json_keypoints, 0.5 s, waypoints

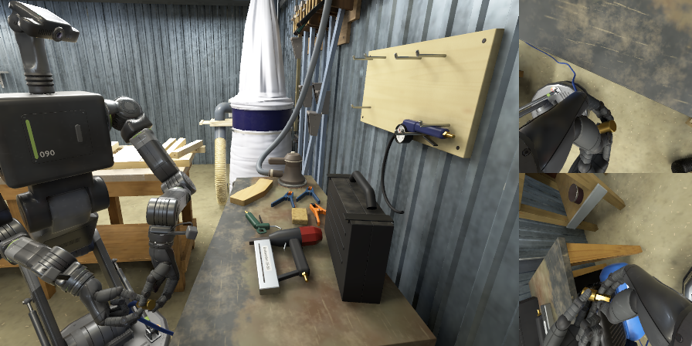R 467 -14 -11, 55 83 -11, 42 -39 -82, 9, tips 16 36 123, 23 60 125, 6 60 125, -9 41 57, -21 41 52. L 497 -2 0, 18 -79 -59, 3 -59 81, 15, tips 10 -29 124, 25 -56 125, 9 -62 126, -10 -41 57, -21 -38 54. Camera 1043 -242 522, -61 72 -33, 76 64 0
{"right": {"points": [400.7, -113.0, 2.1, 460.9, -8.2, 0.9, 473.3, -19.8, -23.2], "thumb": [15.6, 35.8, 123.0], "index": [23.5, 60.1, 124.8], "middle": [6.0, 60.3, 125.1], "ring": [-9.4, 41.0, 57.5], "little": [-21.5, 41.4, 52.1]}, "left": {"points": [475.5, 92.6, 70.0, 497.9, -12.4, 13.7, 496.8, 8.1, -14.4], "thumb": [9.7, -29.4, 123.5], "index": [25.1, -56.2, 125.0], "middle": [9.1, -62.1, 126.3], "ring": [-10.1, -40.7, 57.4], "little": [-20.7, -38.4, 53.8]}}

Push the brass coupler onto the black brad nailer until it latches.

{"right": {"points": [400.7, -113.1, 2.3, 462.7, -10.0, -2.9, 471.2, -17.8, -19.3], "thumb": [24.5, 85.6, 85.5], "index": [18.5, 30.5, 109.2], "middle": [4.0, 30.3, 105.1], "ring": [-9.5, 41.2, 57.3], "little": [-21.6, 42.1, 51.0]}, "left": {"points": [475.5, 92.8, 70.6, 497.8, -12.7, 14.9, 496.5, 8.6, -14.2], "thumb": [9.6, -28.0, 123.7], "index": [25.2, -57.6, 125.3], "middle": [9.3, -63.2, 126.5], "ring": [-10.4, -41.0, 56.7], "little": [-20.2, -39.2, 54.2]}}
